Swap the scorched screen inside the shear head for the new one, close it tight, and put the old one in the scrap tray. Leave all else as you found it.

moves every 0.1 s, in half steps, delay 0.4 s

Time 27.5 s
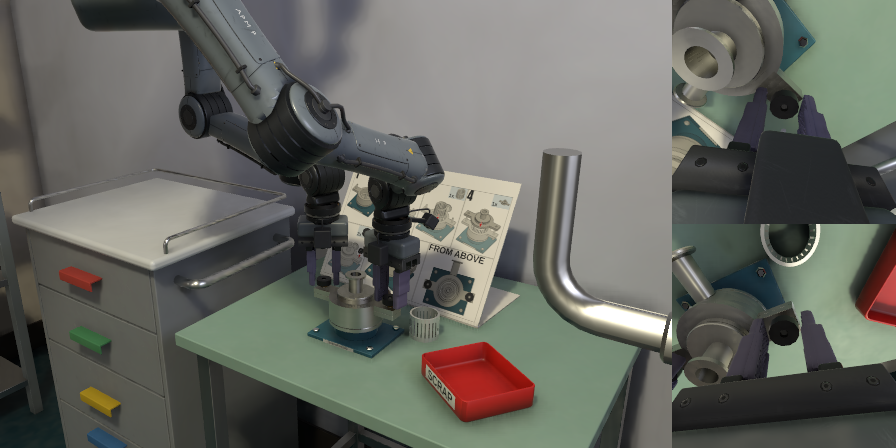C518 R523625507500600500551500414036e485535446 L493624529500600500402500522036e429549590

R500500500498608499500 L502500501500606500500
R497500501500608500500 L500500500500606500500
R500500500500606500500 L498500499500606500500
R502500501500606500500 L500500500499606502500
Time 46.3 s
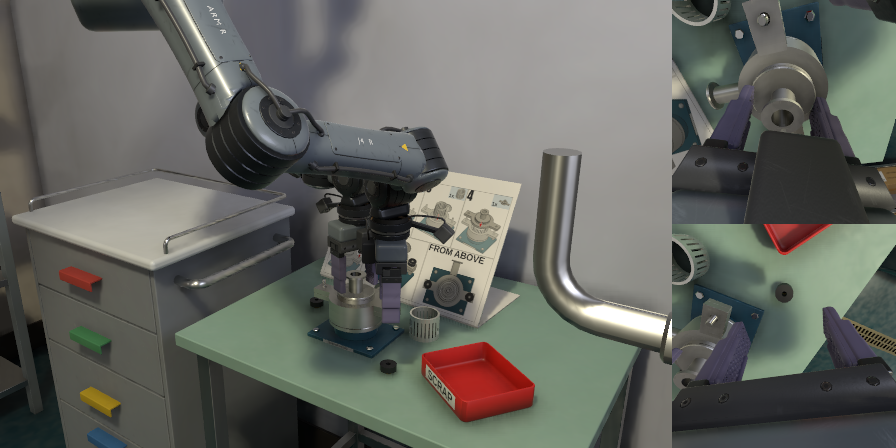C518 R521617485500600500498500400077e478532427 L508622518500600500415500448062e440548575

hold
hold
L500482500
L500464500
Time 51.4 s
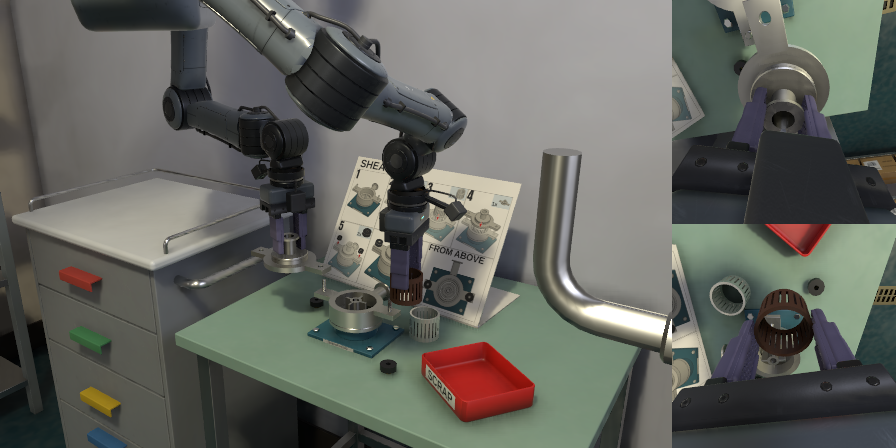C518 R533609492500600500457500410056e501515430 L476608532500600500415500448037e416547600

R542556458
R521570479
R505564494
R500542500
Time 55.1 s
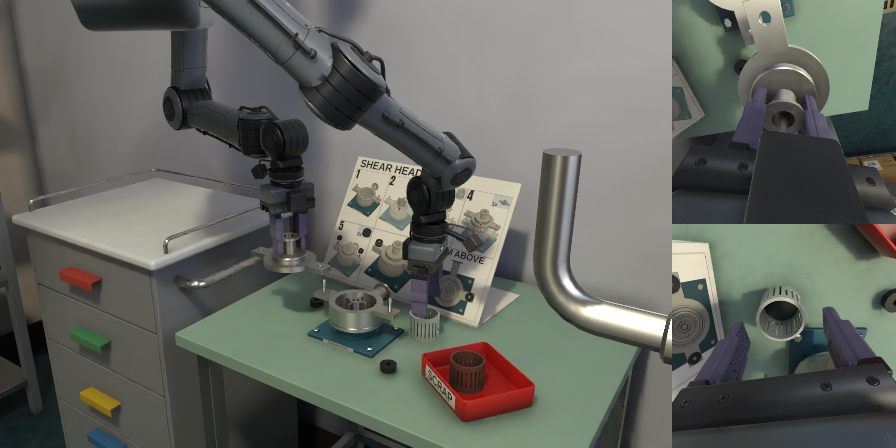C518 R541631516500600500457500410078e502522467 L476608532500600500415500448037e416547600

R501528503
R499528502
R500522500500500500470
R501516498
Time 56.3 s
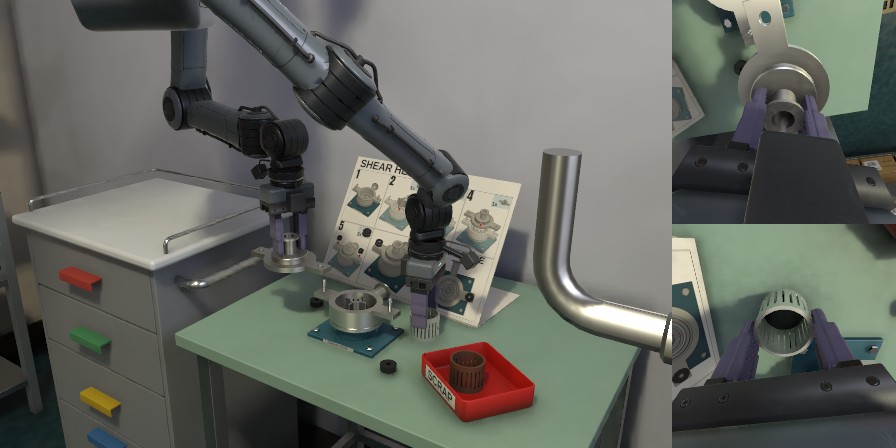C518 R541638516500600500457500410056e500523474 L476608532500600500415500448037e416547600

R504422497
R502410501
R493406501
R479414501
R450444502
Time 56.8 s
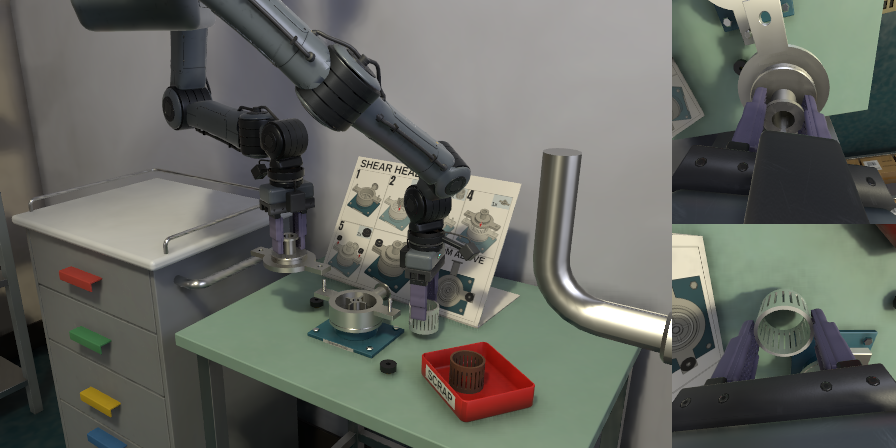C518 R541630516500600500457500410056e502522464 L476608532500600500415500448037e416547600

R420476506
R405492508e484512472
R406500506e497498479
R413510505e494504486
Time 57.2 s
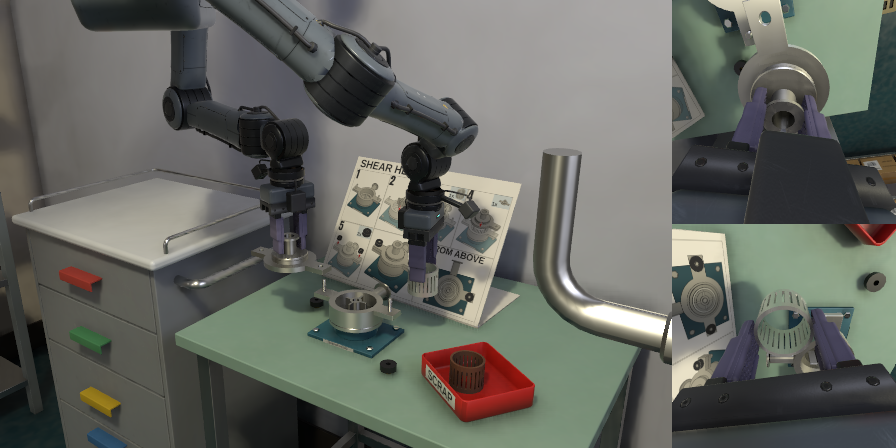C518 R538611517501600500457500410056e504520454 L476608532500600500415500448037e416547600

R420524506e482518491
R447538503
R482544500
R503528499
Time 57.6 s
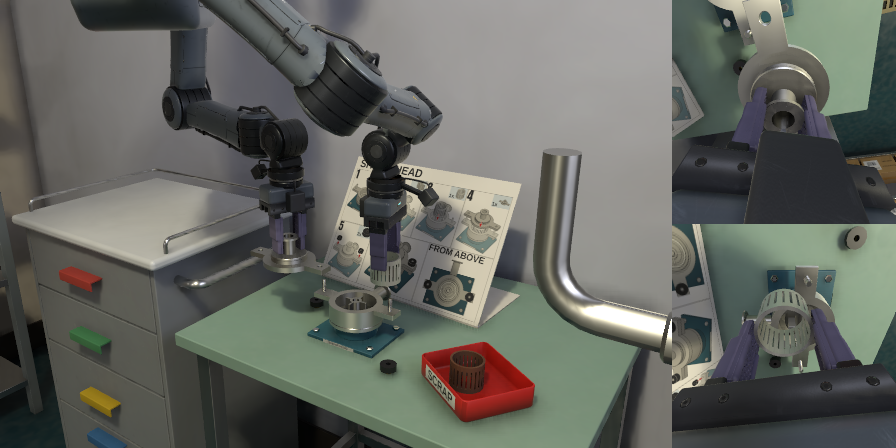C518 R517610518501600500457500410056e501521448 L476608532500600500415500448037e416547600

R502508501
R500500500
hold
hold
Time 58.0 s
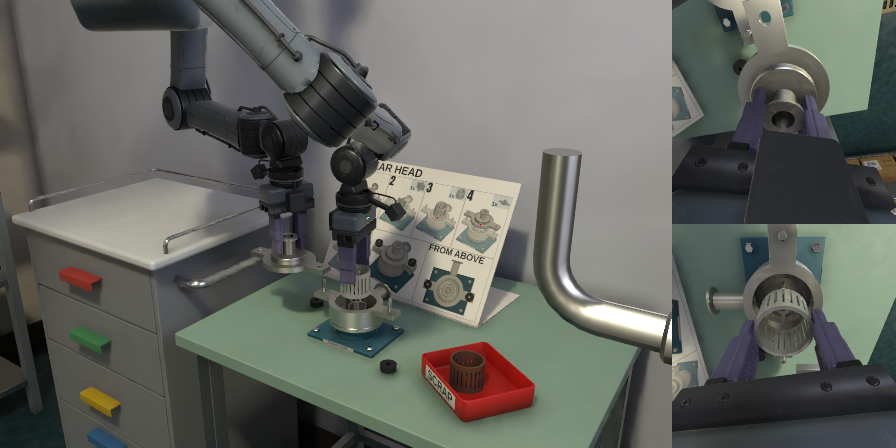C518 R508618518500600500457500410056e498525449 L476608532500600500415500448037e416547600

R500502500
R499504502
R499508502
R502510501
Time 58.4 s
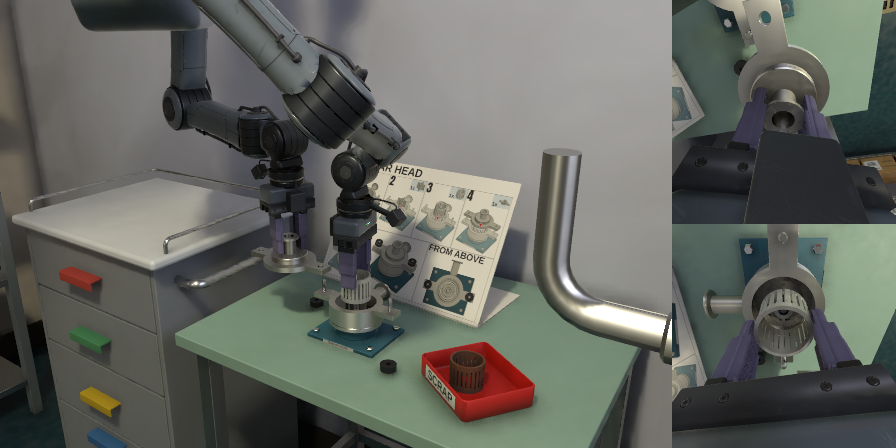C518 R508619518500600500457500410056e498525448 L476608532500600500415500448037e416547600

R502510501
R500508500
R500510500
R502510501
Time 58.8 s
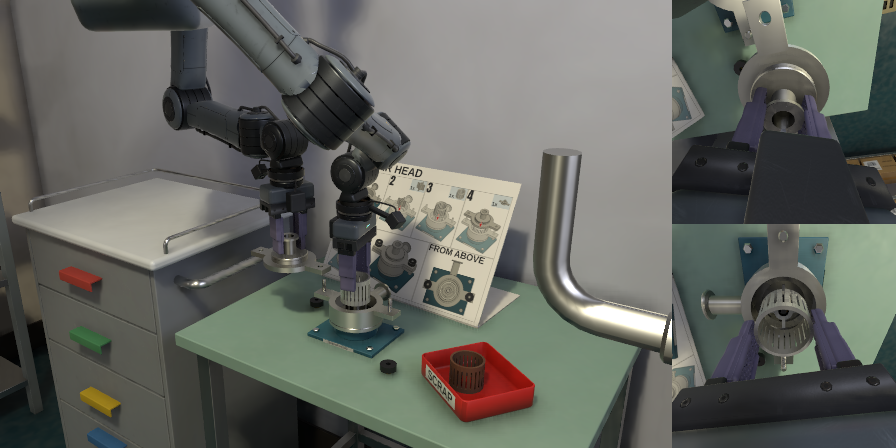C518 R508620518500600500457500410056e497526449 L476608532500600500415500448037e416547600

R500510500
R500510500
R500510500
R502508501
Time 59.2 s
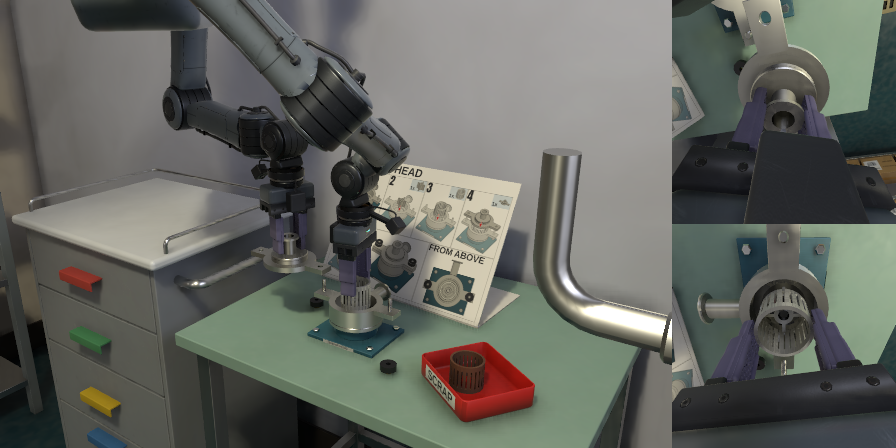C518 R508623518500600500457500410056e497526450 L476608532500600500415500448037e416547600

R500510500
R500510500
R500510500
R500510500
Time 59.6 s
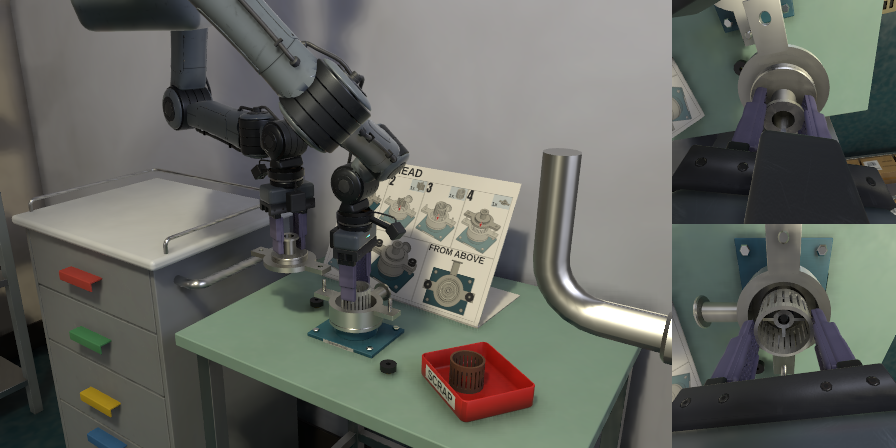C518 R508625518500600500457500410056e497527450 L476608532500600500415500448037e416547600

R500510500
hold
hold
R503502499500500500518
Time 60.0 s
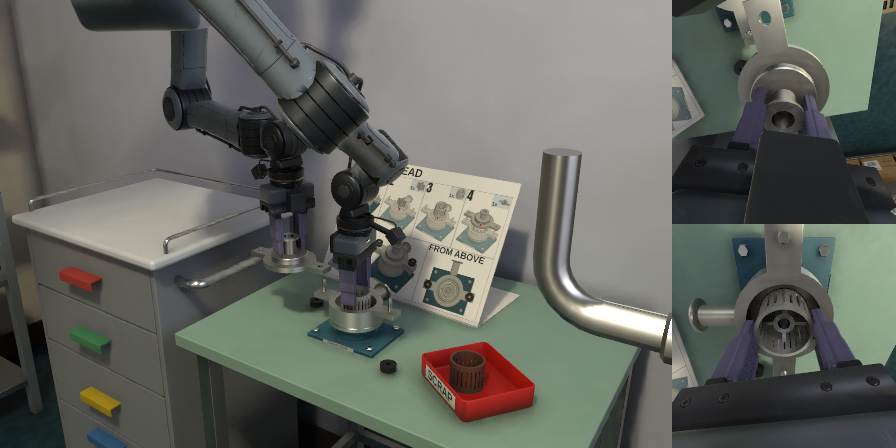C518 R508628518500600500457500410056e496527451 L476608532500600500415500448037e416547600

hold
hold
hold
hold
hold
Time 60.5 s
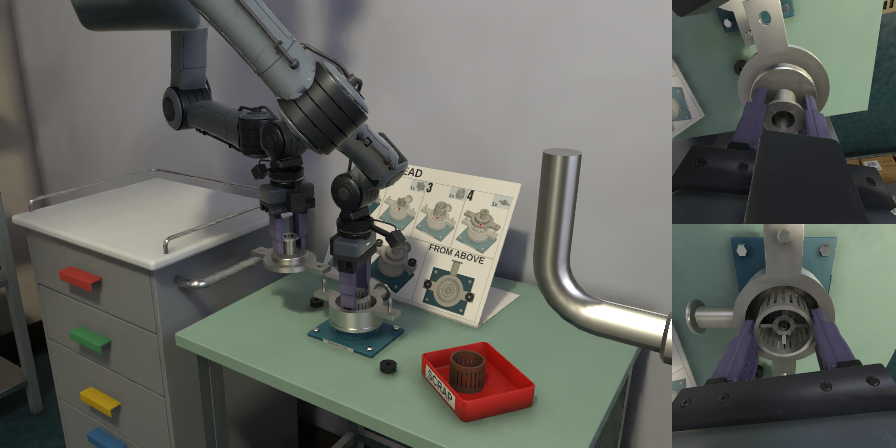C518 R508628518500600500457500410059e496527451 L476608532500600500415500448037e416547600

R500498500
R500482500
R501462498500496500500
R504448491500484500500
R508442479500474500500
R516460457500468500500
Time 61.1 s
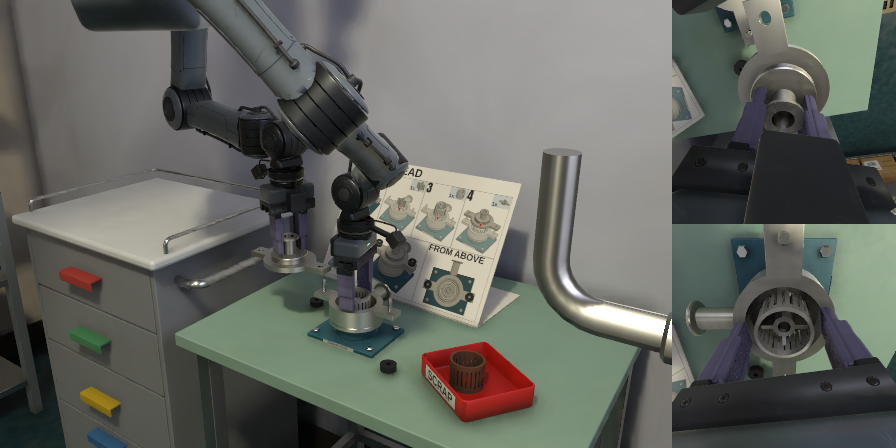C518 R508628518500600500457500410074e496527451 L476608532500600500415500448037e416547600

R525484439500466500500
R527496431500468500500
R527498431500468500500 L504496497
R526500428499466502500 L528496489
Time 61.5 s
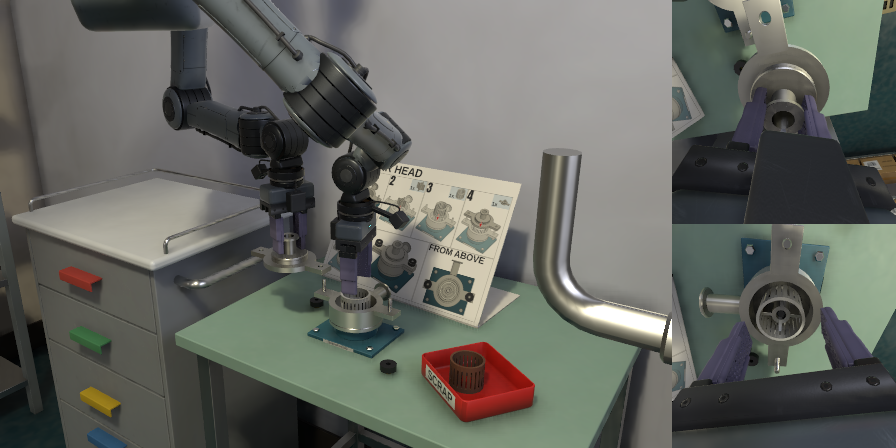C518 R509617515500600500471500404074e500522444 L476608532500600500415500448037e416547600

R528502429500466500472 L559496475
R529510432500468500500 L584494463
R525522439500468500500 L594494457
R516544463500468500500 L596496458
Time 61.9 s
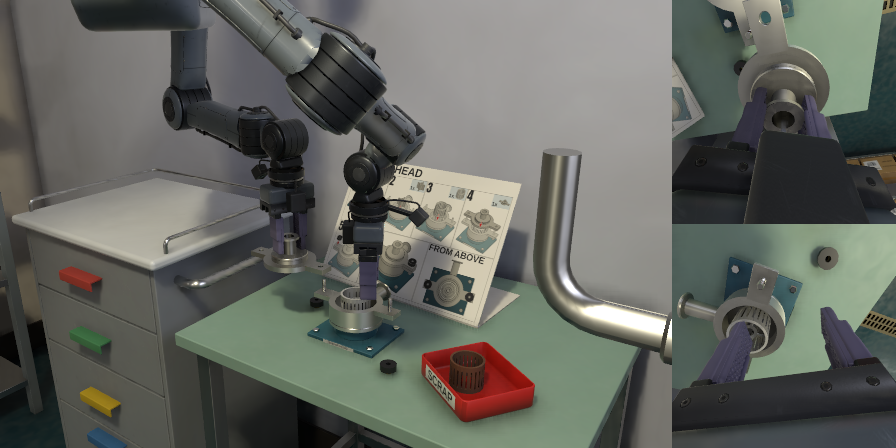C518 R515616499500600500496500400074e500516431 L477608532500600500415500448037e417547598

R506564483500468500500 L593498458
R501572498500466500500 L567516472
R500570500501466498500 L536536486
R498558504501468498500 L511530496
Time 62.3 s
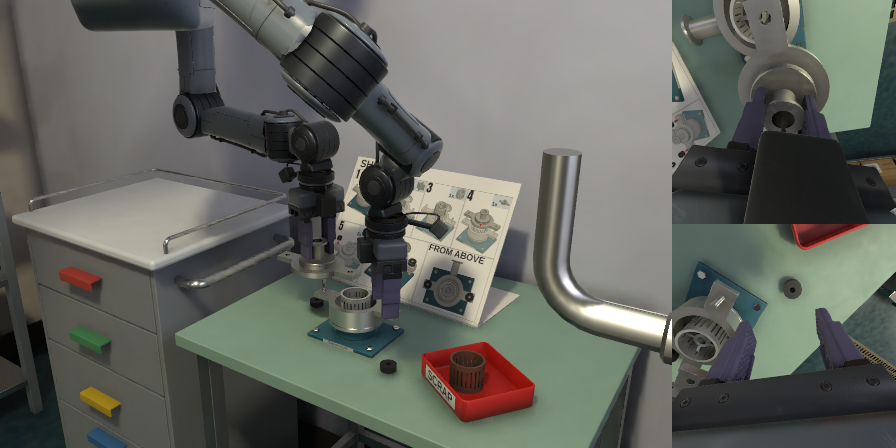C518 R521620485500600500522500402049e499513425 L495608523499600500415499448037e431549583

R497544501500468500500
R503522499500480500500
R503506499
hold
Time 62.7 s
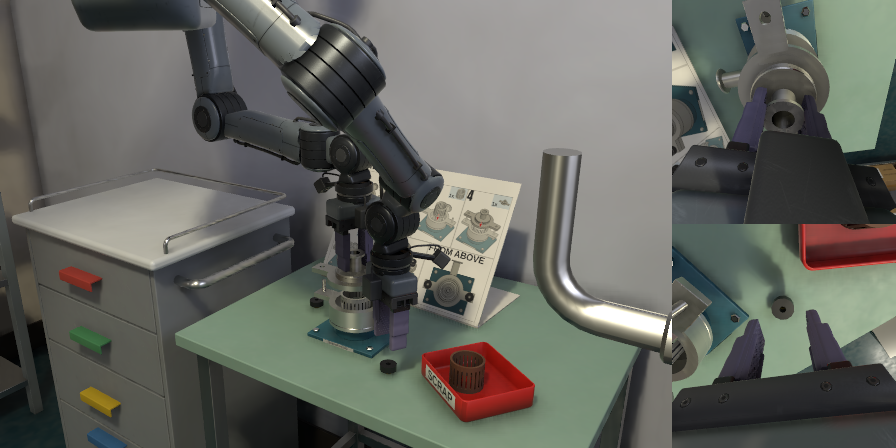C518 R521635484500600500546500411046e499518432 L508614518500600500415500448037e439549576

hold
hold
R502502501 L502498501
R502506501 L502502501
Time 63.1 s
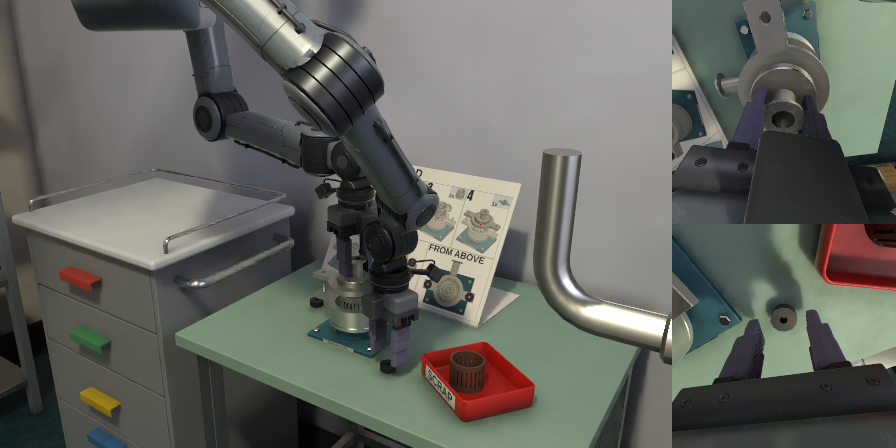C518 R521640484500600500557500418046e499518434 L508614518500600500415500448037e439549576

R500508500 L501504498
R500508500 L501506498
R500508500 L500506500
R502508501 L501506503
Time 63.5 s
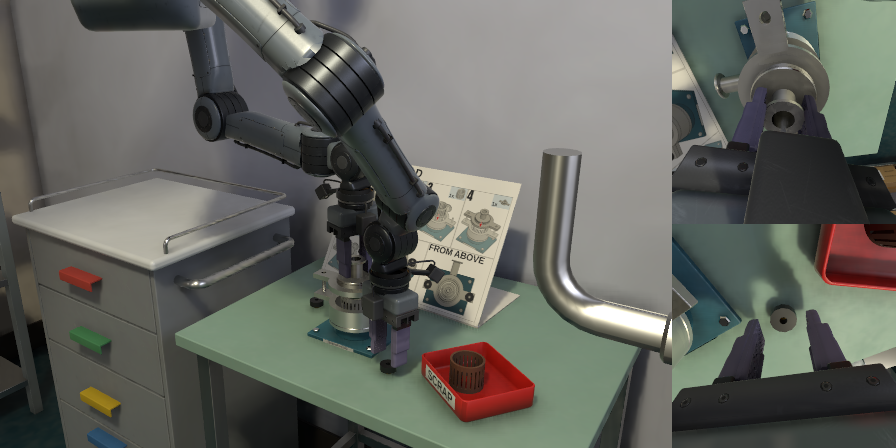C518 R521640484500600500556500417046e499519435 L508615518500600500415500448037e439549576

R500508500 L502506501
R500508500 L501506498
R500508500 L501506498
R500508500 L500508500
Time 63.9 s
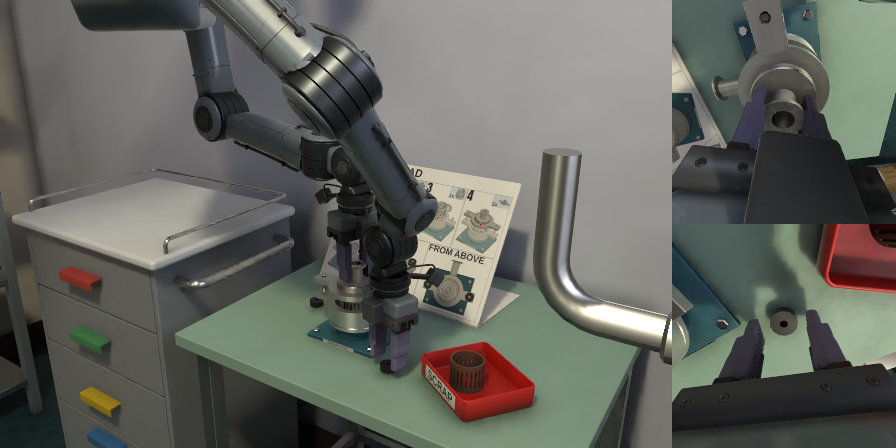C518 R521642485500600500556500417046e499520436 L508617518500600500415500448037e439549576

R500508500 L502506501
R500508500 L500506500
R500508500 L500506500
R503508499 L500506500
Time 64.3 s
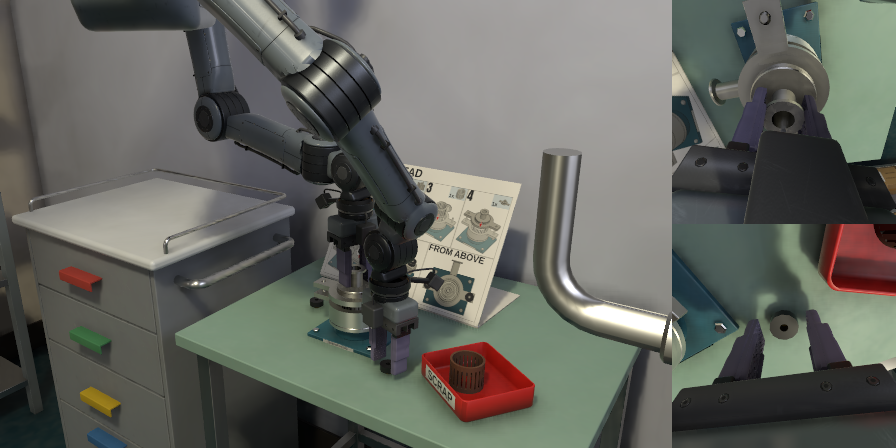C518 R521644485500600500556500417046e499521437 L508620518500600500415500448037e440549576

L503502499
hold
R500500500 L500498500
hold
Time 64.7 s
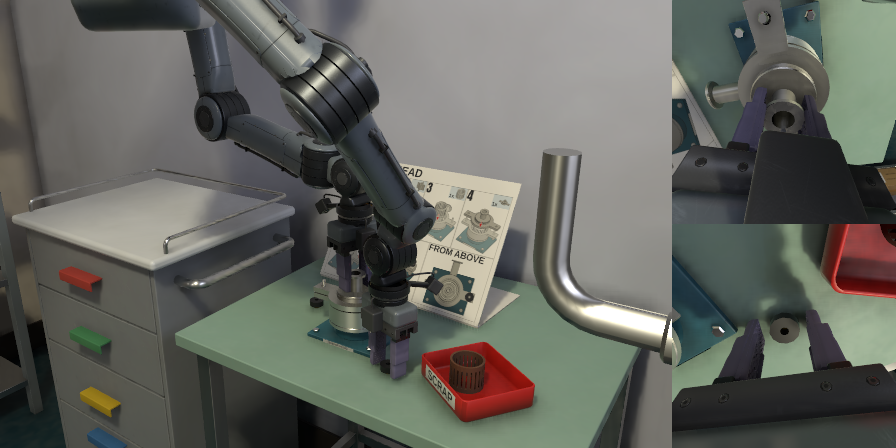C518 R521646485500600500556500417046e498522438 L508622518500600500415500448037e440548575

L500496500
hold
hold
hold
R500500500500500500474 L502500501500500500523
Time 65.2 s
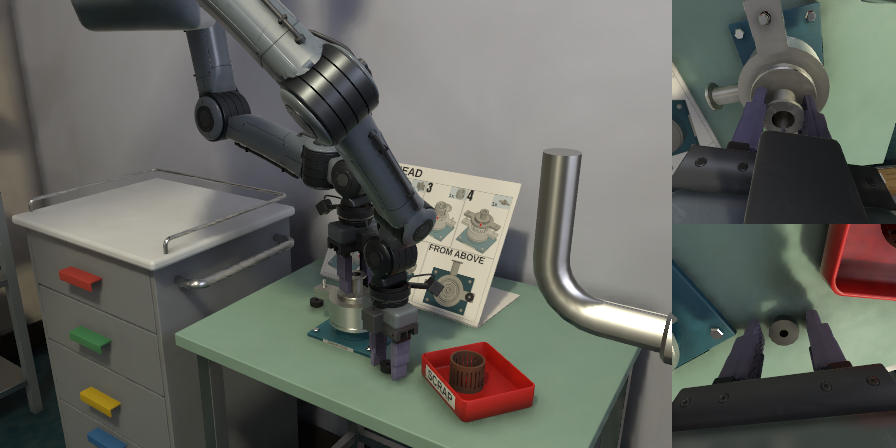C518 R521646485500600500556500417046e498522438 L508622518500600500415500448037e440548575

hold
hold
L500500500
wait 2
L500500500
R500488500 L500478500
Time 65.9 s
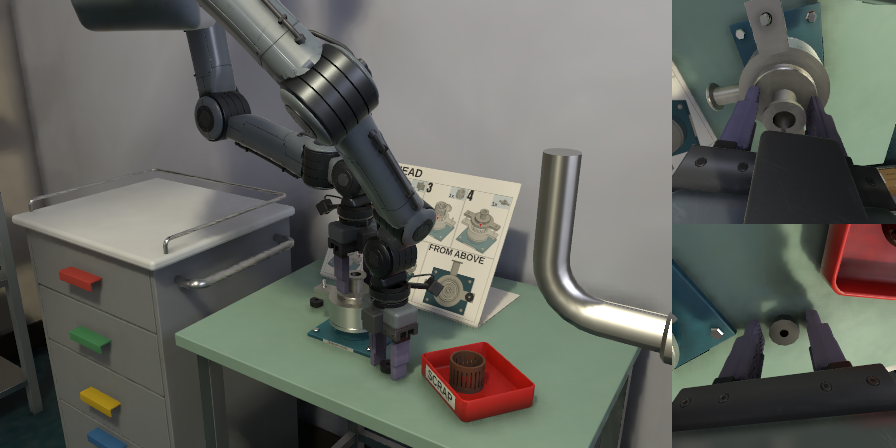C518 R521646485500600500556500417032e498522438 L508622518500600500415500448060e440548575

R500472500 L498448504500502500500
R503454499500492500500 L484444523500506500500
R500442500500480500500 L465456554500510500500
R497436501500472500500 L450474576502510501500
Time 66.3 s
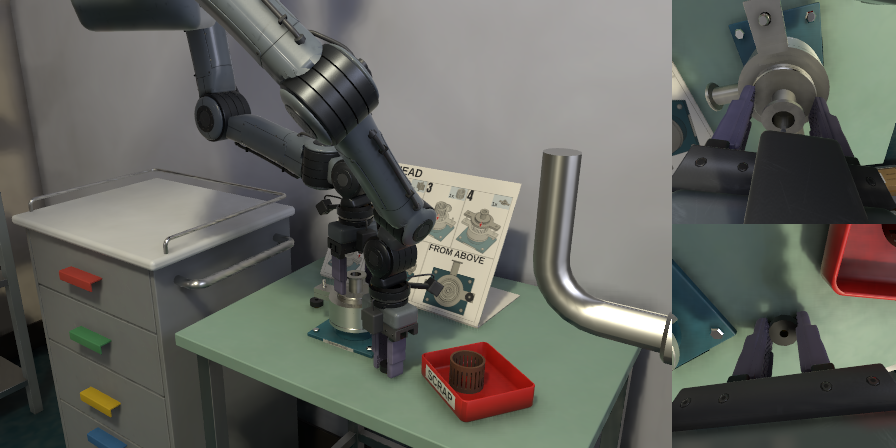C518 R521645485500600500557500417028e498521438 L508620518500600500415500448060e440548575

R497436501500468500500 L444490584502512501486
R500434500499468502500 L444500588500512500500
R501434503499468502500 L444506588500510500500
R503448521500468500500 L455532570502512501500
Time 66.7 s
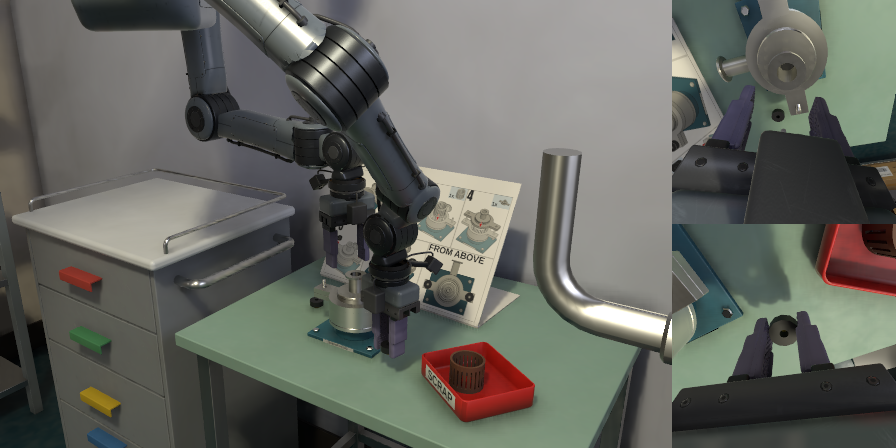C518 R521633485501600500567500426028e501514431 L501610528500600500412500453060e430550584

R506468543500466500500 L471568542502512501500
R507484559499466502500 L488592521500510500500
R509494564500468500500 L497600507500510500500
R506500565500468500500 L500590500500510500500
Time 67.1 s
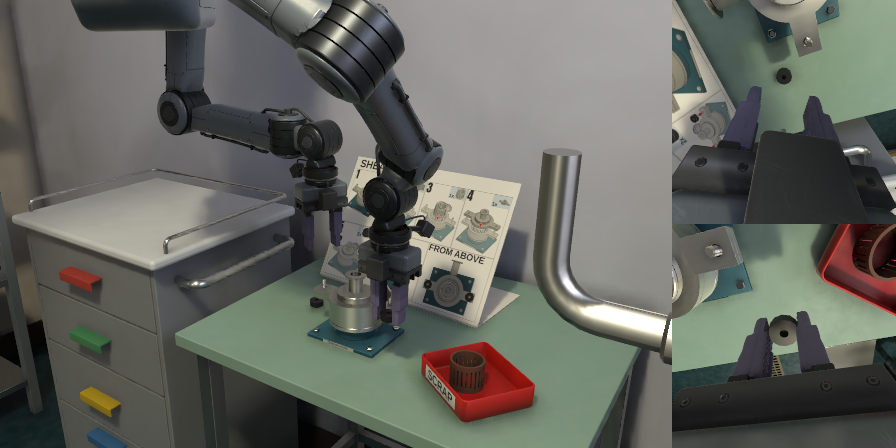C518 R521619486501600500583500445028e505506427 L489613546500600500408500461046e413547594

R506502561500468500500 L500572500
R507510546500468500500 L500544500500502500500
R504520524500468500500 L500516500
R502516510500478500500
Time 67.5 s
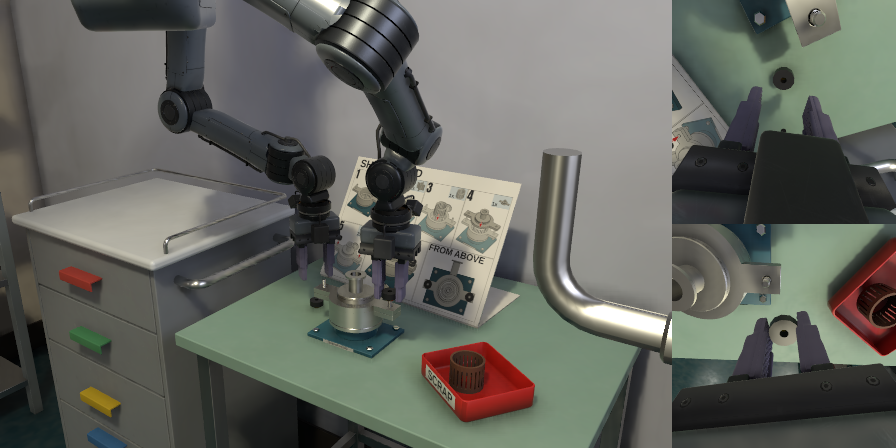C518 R523617500500600500595500468028e510506440 L488634549500600500405500469046e417548596

hold
hold
hold
L500512500
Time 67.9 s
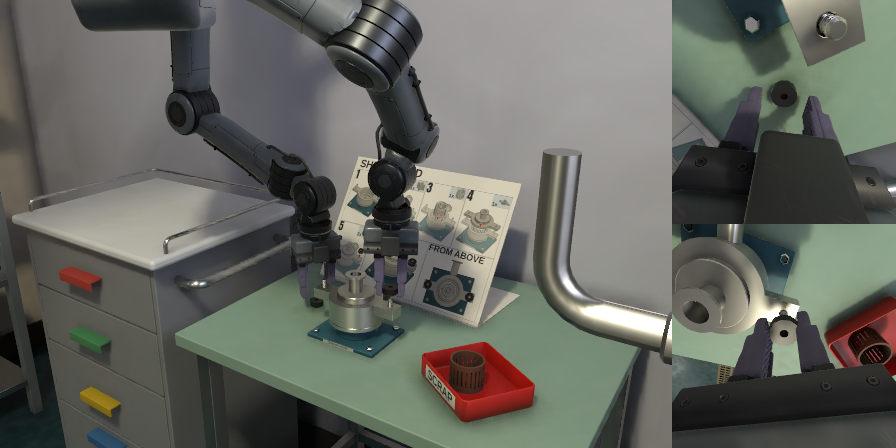C518 R524620507500600500599500490028e512507448 L488640549500600500405500470046e420548595

L500522500
L500522500
R500500500500498500500 L500518500500500500474
L500512500
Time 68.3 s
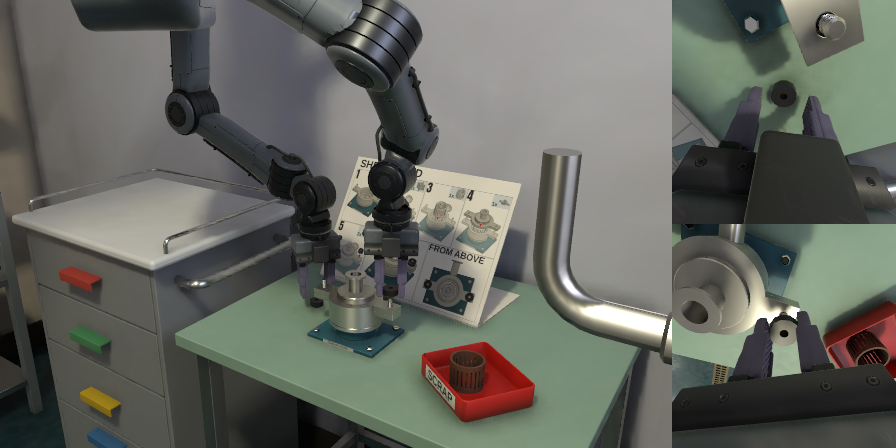C518 R524620507500600500599500490028e512507448 L488641549499600500405500470046e420548595

R500500500 L500508500
hold
hold
hold
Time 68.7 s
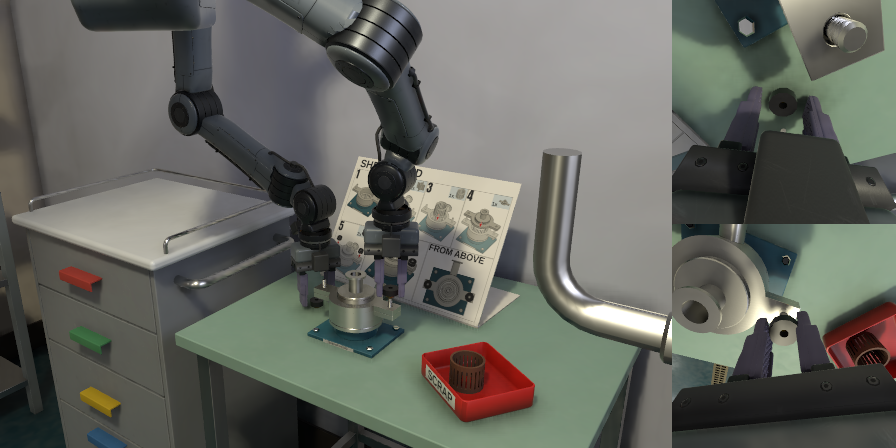C518 R524620507500600500600500491028e512507448 L488645549499600500405499470046e422549594

hold
hold
hold
R500500500500474500500 L500484500
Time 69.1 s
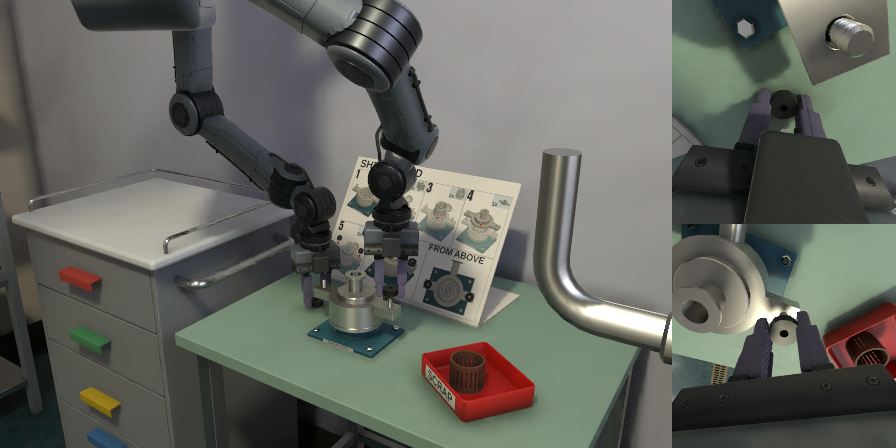C518 R524620507500600500600500491028e512507448 L488645549499600500405500470029e422549594

R500500500500450500500 L500468500500498500500
R500500500500442500500 L502454501500488500500
R500500500500444500500 L500444500500478500500
R500500500500466500500 L498438499500472500500
L500436500500468500500
L503436499500468500500
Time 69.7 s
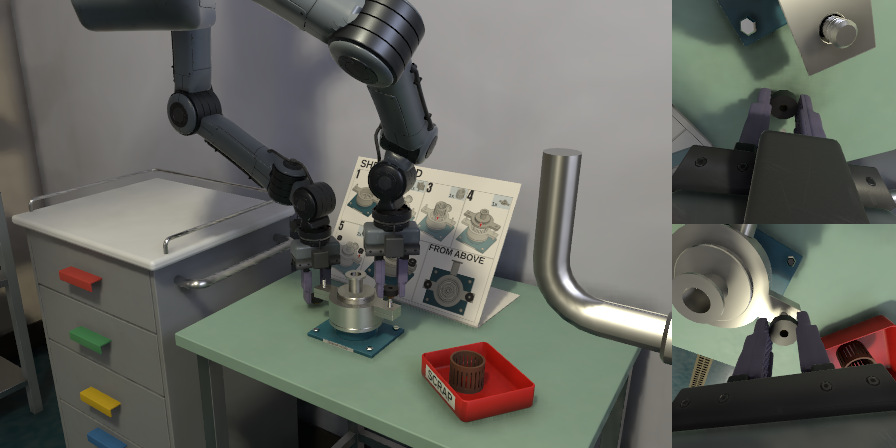C518 R523620507500600500599500516028e514504450 L488640549500600500405500468029e419548595

R500500500500500500500 L501440494500468500500
L503452479500466500500
L508466461500468500500
L514480447500468500500
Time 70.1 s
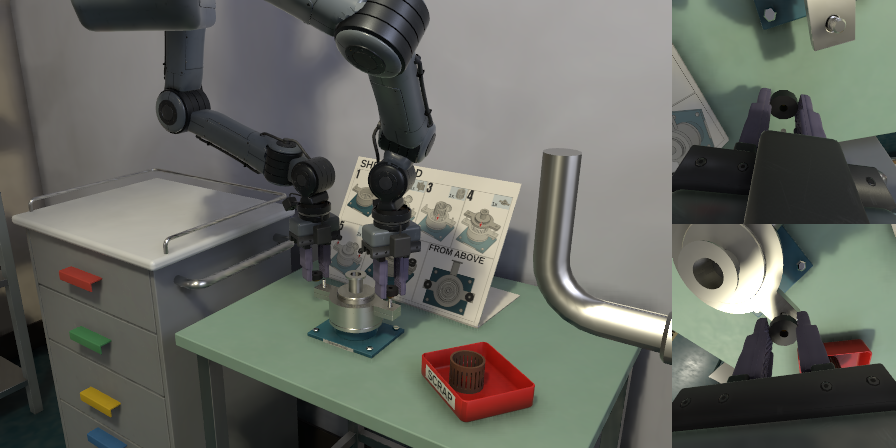C518 R523620507500600500593500536028e515503451 L488626549500600500415500448029e413547595

L516494439500468500500
L513502440500468500500
L513504446500468500500
L508512464500468500500
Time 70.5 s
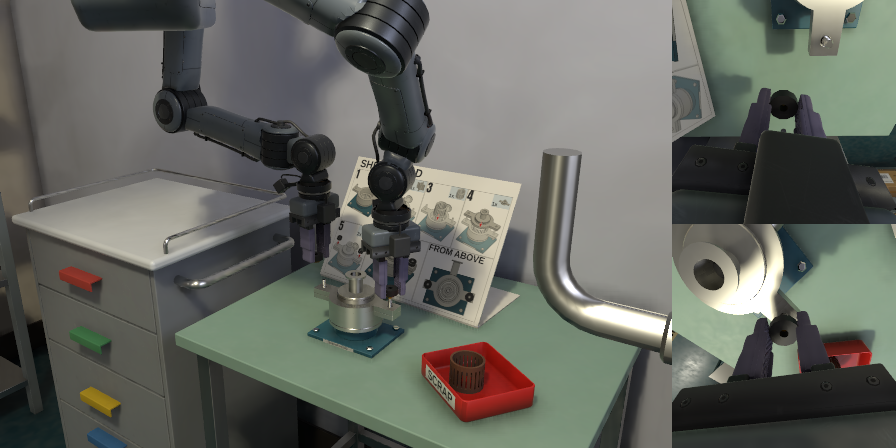C518 R523620507500600500593500536028e515503451 L489617543500600500431500428029e416548593

L504520482500470500500
L501514494500482500500
L500504500500494500500
hold
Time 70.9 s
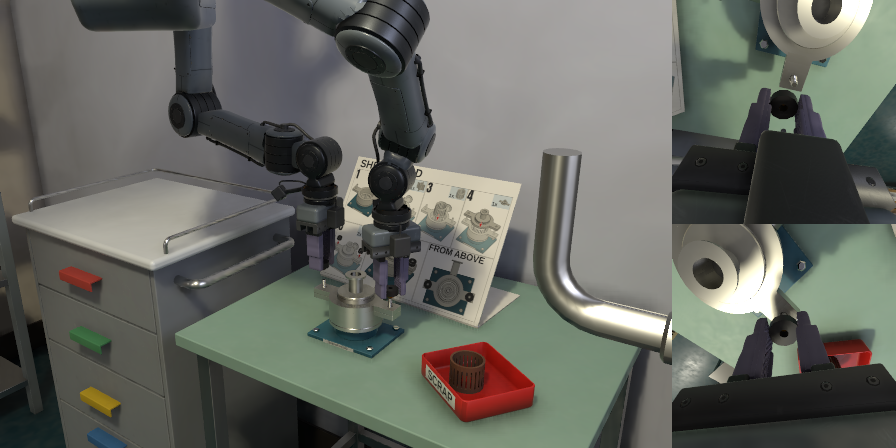C518 R524620507500600500593500536028e515503451 L492617530500600500451500413029e424549588

hold
hold
R500502500 L500502500
R500506500 L500506500
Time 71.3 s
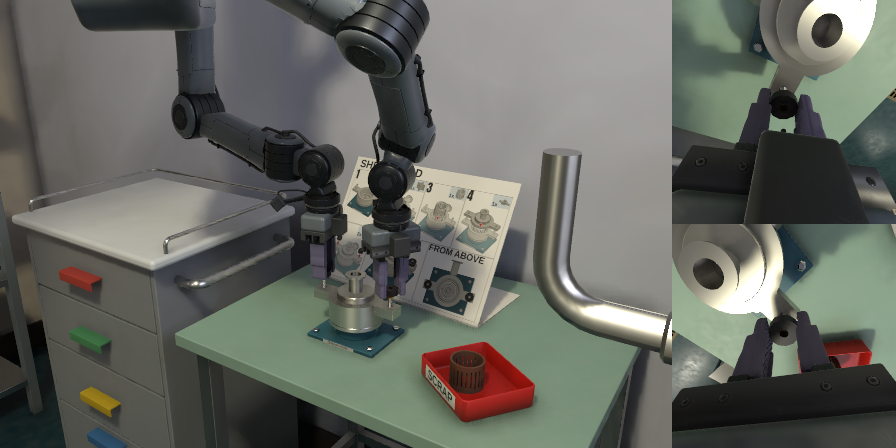C518 R523620507500600500593500536028e515503451 L493620529500600500462500408029e425549586

R497508501 L501510498
R497510501 L501510498
R500510500 L500510500
R500512500 L500510500
R500510500 L500512500
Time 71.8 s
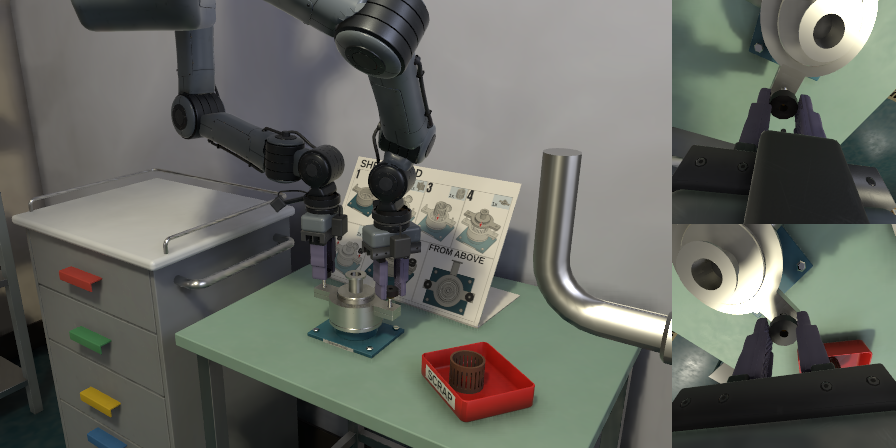C518 R523621507500600500593500536028e514504451 L493621529500600500462500408029e425549586

R500508500 L500510500
hold
hold
R500502500500546500500 L500502500498546499500
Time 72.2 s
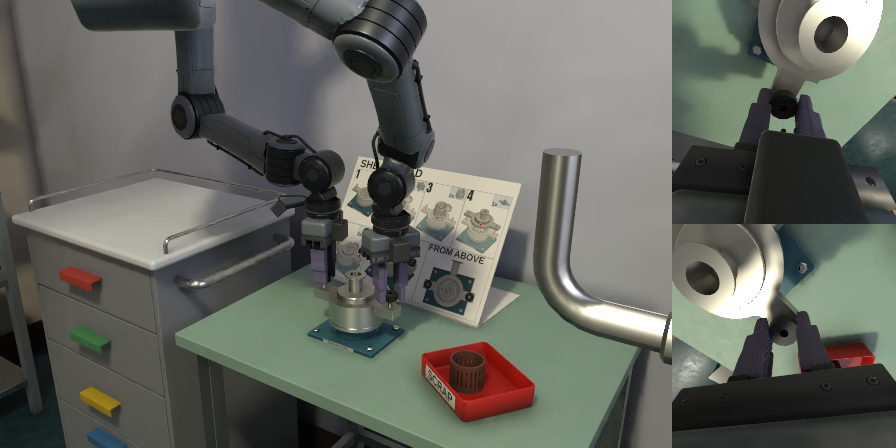C518 R523624507500600500593500536028e514505452 L493623529500600500462500408029e425549585

R500502500500592500500 L500502500498592499500
R500502500500608500500 L500504500500608500500
R500502500500608500500 L500504500500608500500
R500502500501608498500 L500504500500608500500
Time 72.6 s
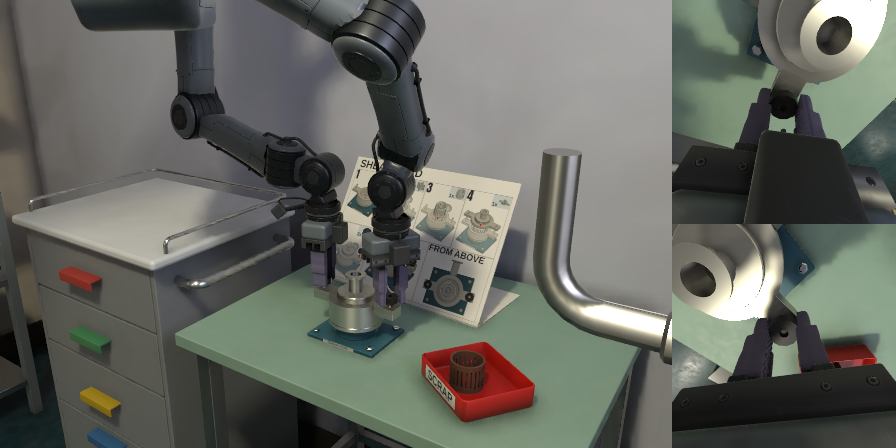C518 R523624507500600500595500531028e513507452 L493624529500600500457500410029e425549585

R500502500501610498500 L500504500500610500500
R500502500502610501500 L500504500500610500500
R500502500502608501500 L500502500500610500500
R500502500500608500500 L500502500500610500500e525498508
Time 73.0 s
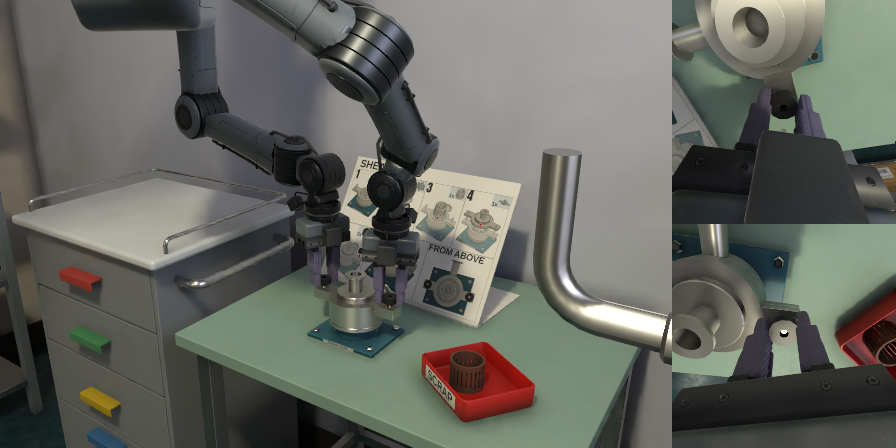C518 R523624507500600500588500452028e507514447 L493624529500600500405500469029e428549589

R500502500500608500500 L500504500500610500500
R500502500500608500500 L500502500500608500500
R500502500500610500500 L500502500500608500500
R498502499500610500500 L500504500501610498500
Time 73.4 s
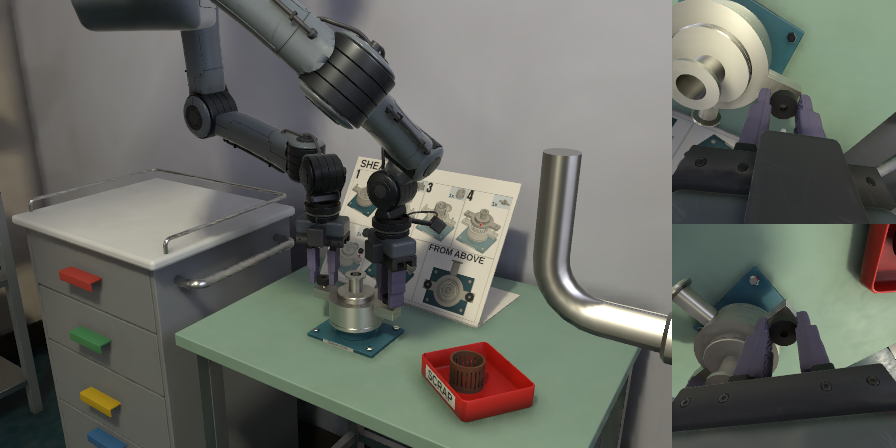C518 R524624507500600500523500403028e501521445 L492624529500600500414500550029e433549591

R498502499500610500500 L500502500501610498500
R498502499500608500500 L500502500500610500500e560488518
R498502499500608500500 L500502500500610500500
R498502499500608500500 L500502500500610500500
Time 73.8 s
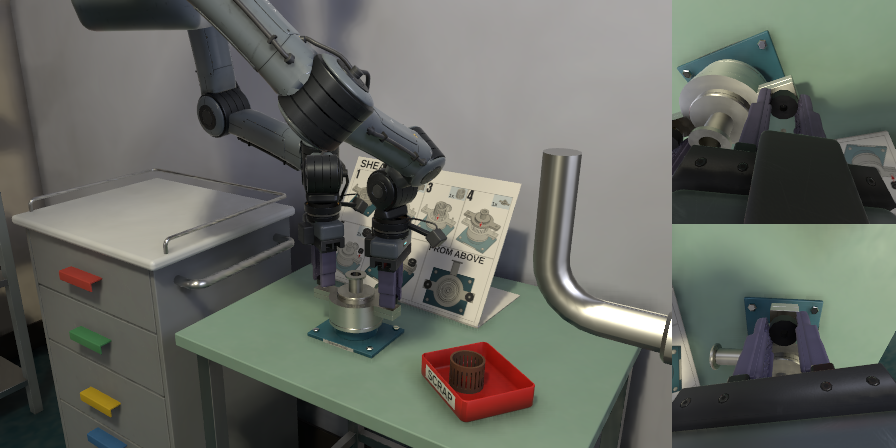C518 R524624507500600500443500418028e494527444 L492624529500600500479500598029e442548593

R498502499500608500504 L500502500500608500500e566474519
R498500499500608500500 L500502500500608500500
R498500499500608500500 L500500500500608500500
R497500501500608500500 L500500500500610500500e554472508
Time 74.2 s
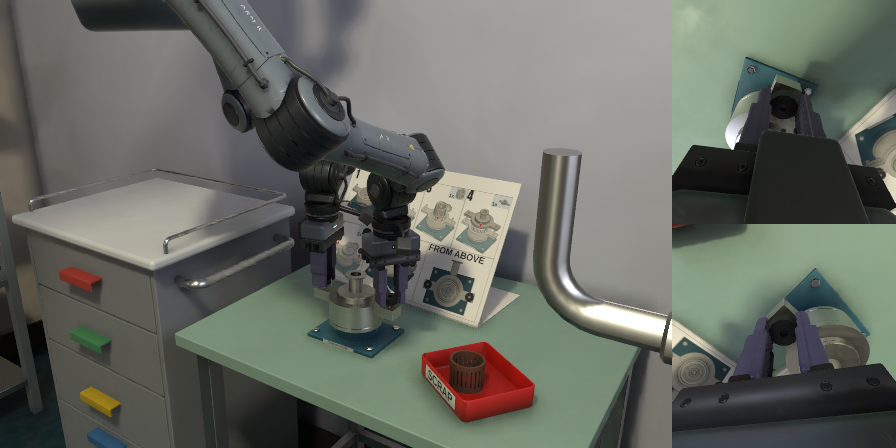C518 R523625507500600500401500487027e486534445 L492624529500600500559500581029e457544597

R497500501500602500510 L500500500500602500510
R498500499500568500509 L500500500500568500507
R500500500500530500500e492504503 L500500500500530500500
R503498499500510500500 L500500500500510500500
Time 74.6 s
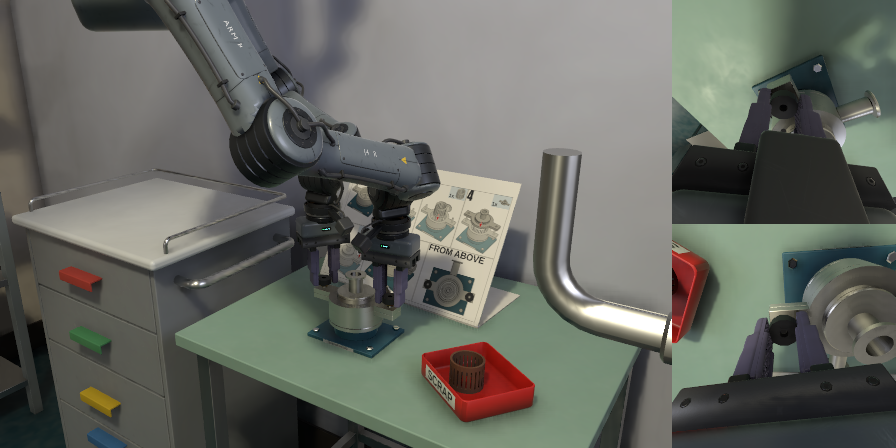C518 R523625507500600500424500565027e477540448 L492624529500600500599500510029e470538600

R500500500500494500500 L500500500500496500500
R500500500500452500500 L501500498500454500500
R500500500500412500500 L501500498500412500500e455526496
R501500498500396500500 L500500500500394500500
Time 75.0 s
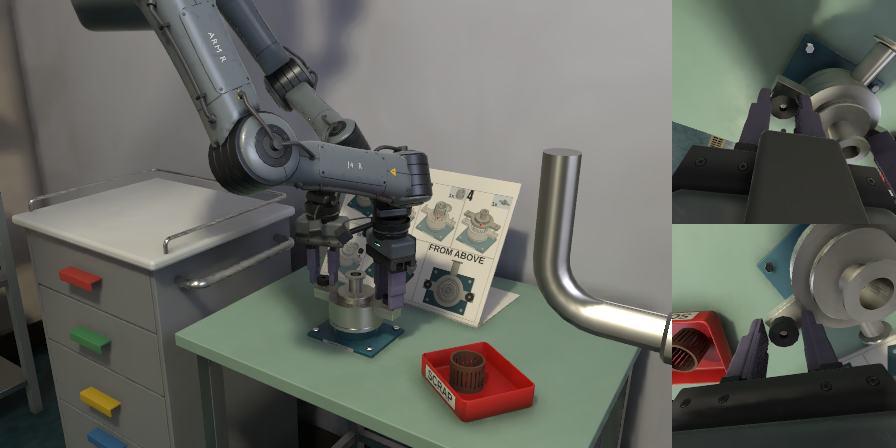C518 R523625507500600500459500591036e473542449 L492624529500600500595500467039e474535600

R500500500500392500500 L499500502500392500500
R500500500502392501500 L500500500500392500500e441528489
R501500498500392500500 L500500500501392498500
R500500500500392500500 L498500499501394498500
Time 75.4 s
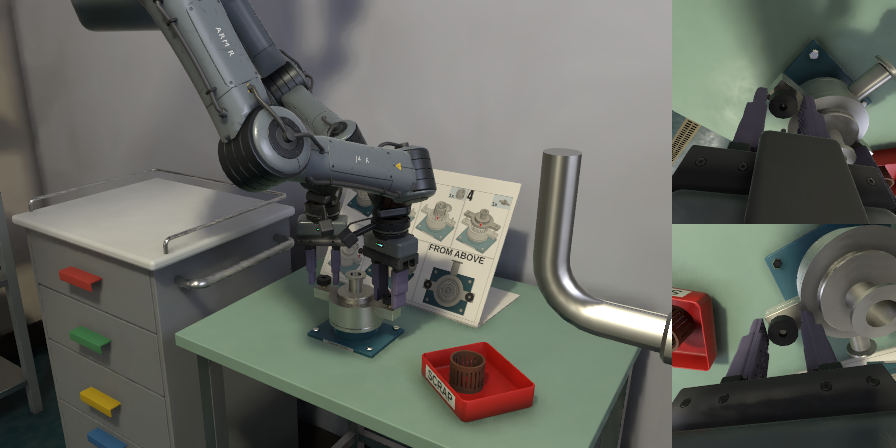C518 R523625507500600500423500563036e480538446 L493624529500600500599500512036e466540599

R499500502499394502500 L500500500500394500500e434520481
R502500501500394500500 L500500500500392500500
R500500500500392500500 L498500499500394500500
R500498500500392500500 L500500500501394498500
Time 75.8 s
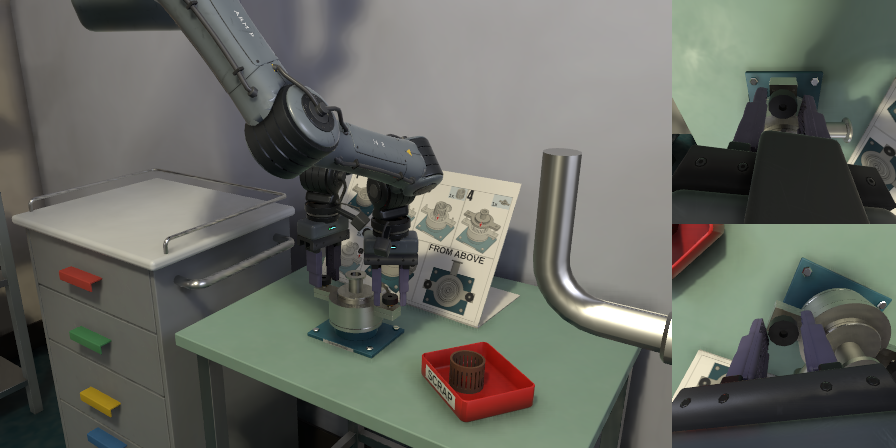C518 R523625507500600500401500484036e489531444 L492624529500600500557500582036e453545596

R502498501500394500500 L502500501501394498500
R500500500500394500500 L500500500500392500500
R500500500500392500500 L499500497500392500500
R500500500500392500500 L500500500501394498500
